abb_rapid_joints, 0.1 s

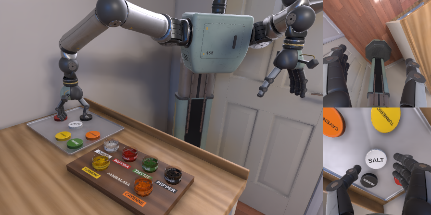R joints 111 43 103 106 59 7 -143, 116 -677 59, 0 -1 -100, -11 -99 1, 72, tips 0 -46 145, 23 44 147, 0 44 147, -23 44 147. L joints 126 19 -109 105 -75 32 -95, 481 55 275, 0 0 -100, 0 -100 0, 126, tips 0 76 145, 23 -74 147, 0 -74 147, -23 -74 147. Torso joints 793. Base. Camera 1079 -522 502, -89 23 -39, 23 97 5
T_ROB_R: MoveAbsJ [111.3,42.7,102.5,106.0,59.2,6.9,-142.9], vmax, fine, tool0;
T_ROB_R: g_MoveTo 72.1;
T_ROB_R: Set_thumb [0.0,-45.9,144.8];
T_ROB_R: Set_index [23.0,44.1,146.8];
T_ROB_R: Set_middle [0.0,43.9,146.7];
T_ROB_R: Set_ring [-23.0,43.8,147.0];
T_ROB_L: MoveAbsJ [126.4,18.6,-108.6,104.9,-75.1,31.6,-95.2], vmax, fine, tool0;
T_ROB_L: g_MoveTo 126.1;
T_ROB_L: Set_thumb [0.0,75.8,144.9];
T_ROB_L: Set_index [23.0,-74.1,146.5];
T_ROB_L: Set_middle [0.0,-74.1,146.5];
T_ROB_L: Set_ring [-23.0,-74.1,146.5];
Set_torso [792.7];
Set_base [0.0,0.0,0.0];

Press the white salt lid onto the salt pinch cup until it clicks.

T_ROB_R: MoveAbsJ [110.5,43.3,104.0,105.5,58.4,6.3,-142.8], vmax, fine, tool0;
T_ROB_R: g_MoveTo 72.5;
T_ROB_R: Set_thumb [0.0,-46.3,144.7];
T_ROB_R: Set_index [23.0,44.5,146.8];
T_ROB_R: Set_middle [0.0,44.0,146.7];
T_ROB_R: Set_ring [-23.0,43.3,147.0];
T_ROB_L: MoveAbsJ [126.4,18.6,-108.7,104.9,-75.1,31.5,-95.3], vmax, fine, tool0;
Set_base [0.0,0.1,0.0];
